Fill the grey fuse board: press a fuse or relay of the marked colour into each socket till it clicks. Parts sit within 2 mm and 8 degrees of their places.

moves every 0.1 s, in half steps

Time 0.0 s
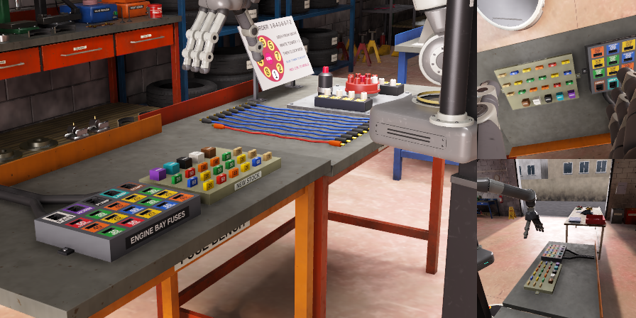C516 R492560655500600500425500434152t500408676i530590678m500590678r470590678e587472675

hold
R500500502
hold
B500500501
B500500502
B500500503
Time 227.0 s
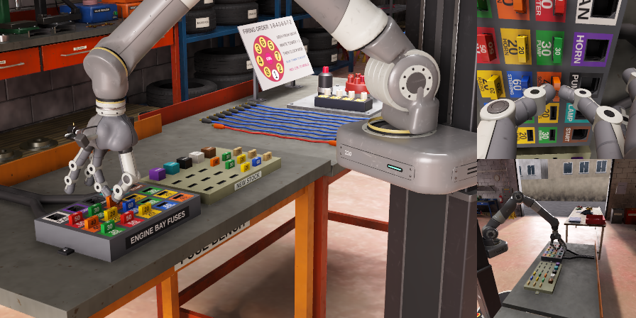C516 R430625618495600503417494555001t500487674i530596676m500512677r470596676e510497596

R506520499
R506524499
R504526497
R504520497
hold
R504520499500500498500
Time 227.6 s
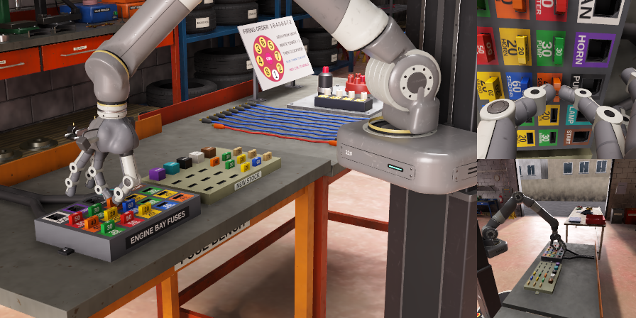C516 R430627618494600503417493555001t500487674i530595676m500512677r470596676e510497596

hold
hold
R502516500t500525487m500460476r500499500
R502512500t500509496m500485494
R502508500t500499500m500500501r500501500
R500506500t500498500m500501500r500501500
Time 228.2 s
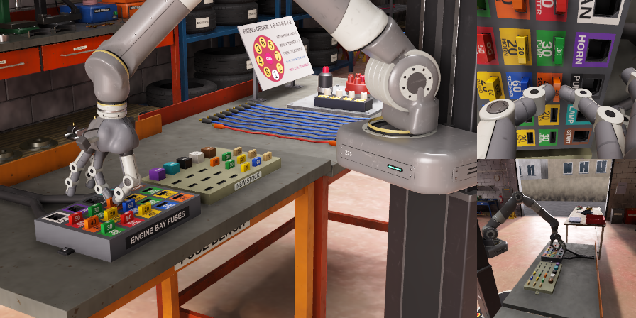C516 R431627618494600503417493555004t500486674i530595676m500513677r470595676e510497596

R500502500t500497500m500502500
R500496502t500497500m500502499
R500484502
R503474506t500498500
R520470521i500510495m500503500r500509495
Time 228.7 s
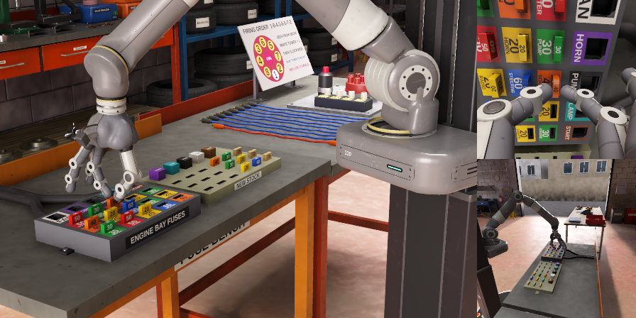C516 R431624618495600503416494555010t500482674i530595676m500516677r470596676e511496596

R539472538t500498501i500516491m500503501r500517490
R556482558t500497501i500517491m500503501r500519489
R568494572i500516490r500518488
R571500580t500498501i500513491r500513490
R571500578i500511491m500501500r500509493
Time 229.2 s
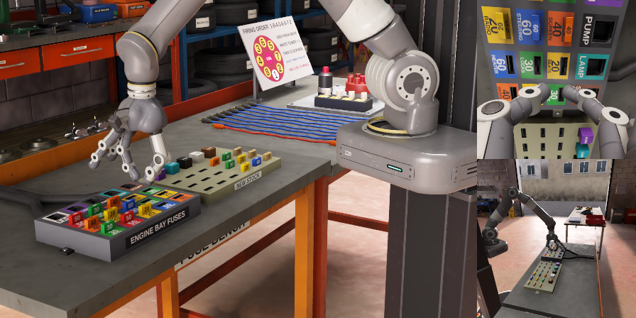C516 R446620635494600503416494555016t500479675i530617664m500519678r470619662e520487604

R573500577
R573500577
R573500577i500502498r500501499
R573500577
R573500577
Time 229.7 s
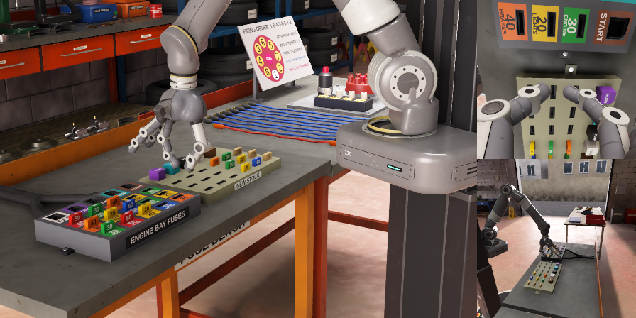C516 R467620656494600503416494555017t500479676i530624657m500519678r470624657e529481615

R573500577
R573500577
R573502577
R571500578
R571500578
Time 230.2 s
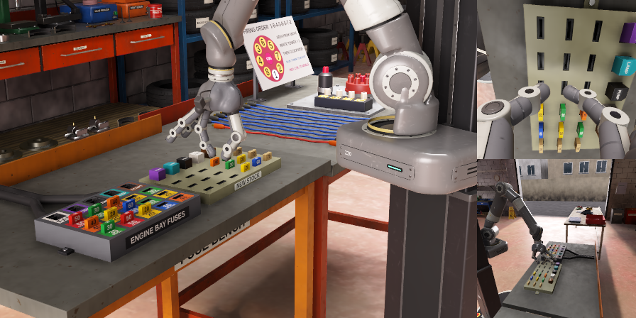C516 R487620678495600503416494555017t500479676i530624657m500519678r470624657e536479625

R573500577
R573502577
R568510572
R561522563
R539538542
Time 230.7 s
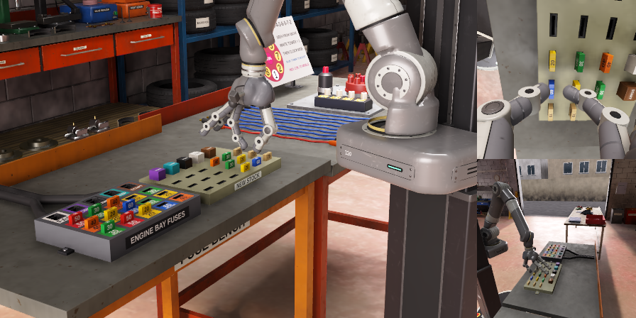C516 R507622699495600503416494555017t500479676i530624657m500519678r470624657e539480637

R517546520
R503536506
R500520500
R500508498
hold
